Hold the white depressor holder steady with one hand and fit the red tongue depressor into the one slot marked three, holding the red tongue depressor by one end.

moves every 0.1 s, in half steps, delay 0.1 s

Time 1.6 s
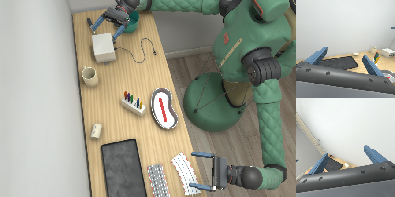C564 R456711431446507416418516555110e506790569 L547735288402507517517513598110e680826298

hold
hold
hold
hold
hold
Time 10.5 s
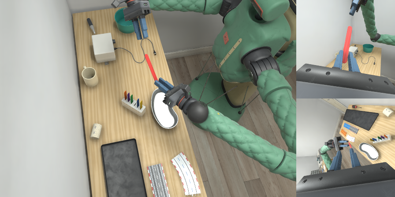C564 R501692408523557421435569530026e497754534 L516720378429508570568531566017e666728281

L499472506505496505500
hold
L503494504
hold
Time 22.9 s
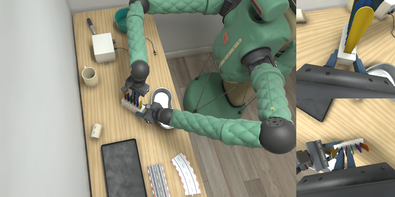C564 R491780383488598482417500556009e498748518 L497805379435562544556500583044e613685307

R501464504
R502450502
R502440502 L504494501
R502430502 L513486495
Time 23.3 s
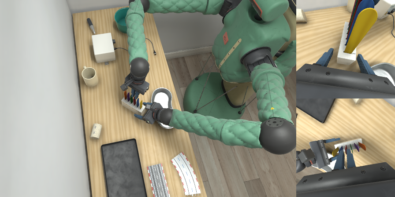C564 R491773384489598482417500556009e499743517 L497805379435562544556500583075e613685307

R503428504500500500540 L524474487
R503434504500500500540 L537464480
R502444502500500500540 L544458475500500500535
R502456502500500500540 L551450469
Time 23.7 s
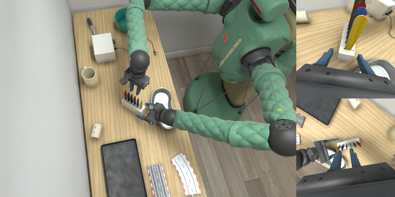C564 R491760384488598482417500556037e499737516 L502801376435562544556500583075e621684304

R500468502500500500540 L551450469
R499476504500500500535 L545456472
R501484504 L535466481
L524476489
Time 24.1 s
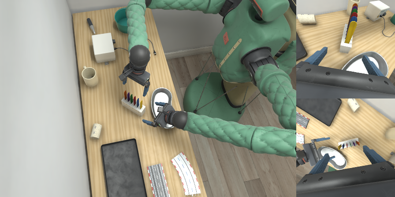C564 R491753384489598482417500556110e500733515 L513791369434561544556500583110e644685299

L515482493
hold
hold
hold
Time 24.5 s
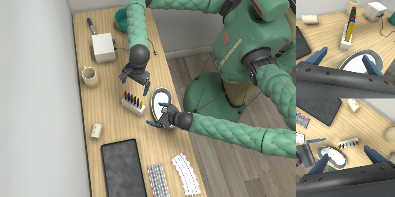C564 R491753384489598482417501556110e500733515 L515788367435562544556500583110e648685298

hold
hold
L502496502
hold
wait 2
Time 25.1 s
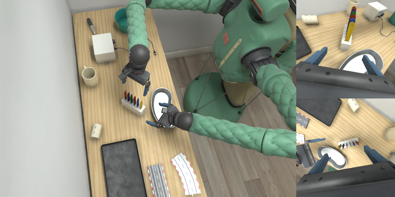C564 R491753384489598482417500556110e500733515 L515788367435562544556500583110e648686298

hold
hold
hold
hold
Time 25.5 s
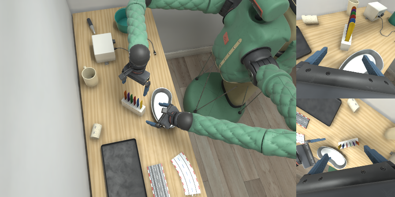C564 R491753384489598482417501556110e500733515 L515788367435562544556500583110e648686298

hold
hold
hold
hold
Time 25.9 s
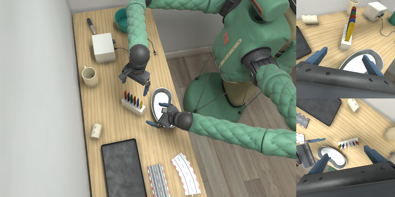C564 R491753384489598482417501556110e500733515 L515788367435562544556500583110e648686298

done
